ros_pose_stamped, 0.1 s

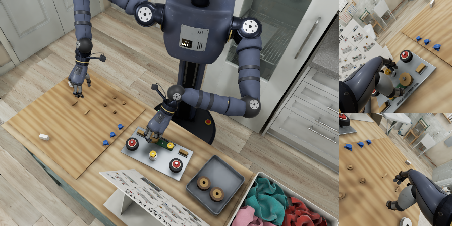R 347 -477 85, 0 0 -100, 99 -13 0, 62, tips 15 8 124, 24 85 125, 6 85 125, -10 40 66, -21 39 60. L 501 -74 97, 0 0 -100, -88 48 0, 62, tips 15 -8 124, 24 -85 125, 6 -85 125, -10 -40 66, -21 -39 59. Base. Camera 1061 75 1075, -57 -9 -82, -23 97 5
right_pose: {position: {x: 0.3466, y: -0.4773, z: 0.0847}, orientation: {x: -0.750, y: -0.661, z: 0.000, w: 0.003}}
right_gripper: {position: 0.0616}
right_thumb: {thumb_x: 0.0152, thumb_y: 0.0084, thumb_z: 0.1242}
right_index: {index_x: 0.0235, index_y: 0.0849, index_z: 0.1250}
right_middle: {middle_x: 0.0059, middle_y: 0.0851, middle_z: 0.1253}
right_ring: {ring_x: -0.0096, ring_y: 0.0403, ring_z: 0.0660}
right_little: {little_x: -0.0213, little_y: 0.0393, little_z: 0.0595}
left_pose: {position: {x: 0.5014, y: -0.0743, z: 0.0971}, orientation: {x: -0.508, y: 0.861, z: 0.002, w: 0.000}}
left_gripper: {position: 0.0621}
left_thumb: {thumb_x: 0.0148, thumb_y: -0.0080, thumb_z: 0.1245}
left_index: {index_x: 0.0239, index_y: -0.0849, index_z: 0.1254}
left_middle: {middle_x: 0.0064, middle_y: -0.0853, middle_z: 0.1254}
left_ring: {ring_x: -0.0100, ring_y: -0.0404, ring_z: 0.0660}
left_little: {little_x: -0.0210, little_y: -0.0391, little_z: 0.0592}
base: {forward: 0.0000, left: 0.0000, turn_left: 0.000}

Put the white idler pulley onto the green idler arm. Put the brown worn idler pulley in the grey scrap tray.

right_pose: {position: {x: 0.3174, y: -0.5220, z: 0.0805}, orientation: {x: -0.786, y: -0.618, z: 0.000, w: 0.003}}
right_gripper: {position: 0.0618}
right_thumb: {thumb_x: 0.0153, thumb_y: 0.0088, thumb_z: 0.1241}
right_little: {little_x: -0.0211, little_y: 0.0394, little_z: 0.0596}
left_pose: {position: {x: 0.4987, y: -0.0841, z: 0.0779}, orientation: {x: -0.508, y: 0.861, z: 0.000, w: -0.001}}
left_gripper: {position: 0.0624}
left_thumb: {thumb_x: 0.0147, thumb_y: -0.0082, thumb_z: 0.1245}
left_middle: {middle_x: 0.0063, middle_y: -0.0855, middle_z: 0.1254}
left_ring: {ring_x: -0.0101, ring_y: -0.0404, ring_z: 0.0653}
left_little: {little_x: -0.0211, little_y: -0.0393, little_z: 0.0590}
base: {forward: 0.0000, left: -0.0001, turn_left: 0.000}
